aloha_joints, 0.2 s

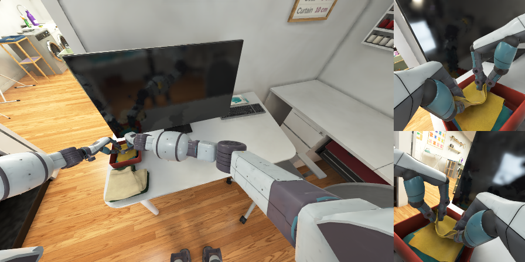R joints 57 -1 -84 70 15 -38 65, 644 384 356, 8 35 -93, 85 47 25, 0, tips 21 52 154, 31 66 156, 6 56 152. L joints 61 73 -95 88 26 3 70, 632 469 353, 21 -31 -93, -96 13 -26, 0, tips 20 -50 152, 30 -66 155, 6 -65 154. Torso joints 570. Base. Head -5 48. Camera 104 -7 1073, 67 -6 -74, -9 -100 0
[1.071, 1.268, -1.650, 1.544, 0.460, 0.061, 1.213, 0.00, 0.020, -0.050, 0.152, 0.030, -0.066, 0.155, 0.006, -0.065, 0.154, 0.999, -0.014, -1.460, 1.225, 0.264, -0.667, 1.138, 0.00, 0.021, 0.052, 0.154, 0.031, 0.066, 0.156, 0.006, 0.056, 0.152, 0.570, 0.000, 0.000, 0.000, -0.086, 0.836]

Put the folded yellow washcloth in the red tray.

[1.048, 1.272, -1.629, 1.550, 0.462, 0.059, 1.205, 0.00, 0.026, -0.080, 0.138, 0.029, -0.044, 0.144, 0.007, -0.056, 0.149, 0.995, -0.011, -1.459, 1.232, 0.258, -0.672, 1.141, 0.00, 0.026, 0.088, 0.136, 0.028, 0.037, 0.143, 0.007, 0.049, 0.149, 0.570, 0.000, 0.000, 0.000, -0.086, 0.836]
